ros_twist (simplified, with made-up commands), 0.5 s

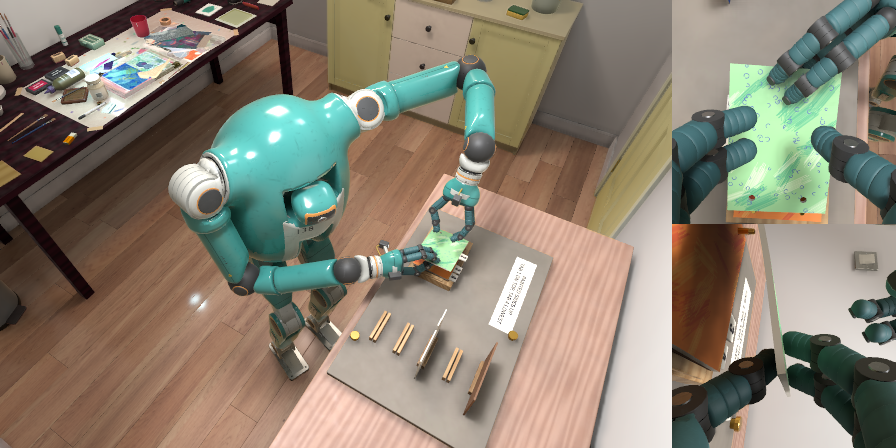R 391 195 108, 46 89 -7, -6 10 99, 0, tips 0 -9 145, 12 6 147, -12 8 146. L 378 245 178, 15 -40 -90, -94 -35 0, 34, tips 0 26 145, 12 -25 146, -12 -25 147. Base. Camera 772 -441 1100, -50 40 -77, 62 78 0

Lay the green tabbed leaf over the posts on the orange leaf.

right_twist: {linear: {x: -0.012, y: 0.033, z: -0.024}, angular: {x: -0.02, y: -0.01, z: 0.00}}
right_gripper: {position: 0.000}
right_thumb: {thumb_x: 0.000, thumb_y: 0.000, thumb_z: 0.000}
right_index: {index_x: 0.000, index_y: 0.000, index_z: 0.000}
right_middle: {middle_x: 0.000, middle_y: 0.000, middle_z: 0.000}
left_twist: {linear: {x: 0.000, y: 0.000, z: 0.000}, angular: {x: 0.00, y: 0.00, z: 0.00}}
left_gripper: {position: 0.034}
left_thumb: {thumb_x: 0.000, thumb_y: 0.000, thumb_z: 0.000}
left_index: {index_x: 0.000, index_y: 0.000, index_z: 0.000}
left_middle: {middle_x: 0.000, middle_y: 0.000, middle_z: 0.000}
cmd_vel: {linear: {x: 0.000, y: 0.000}, angular: {z: 0.000}}
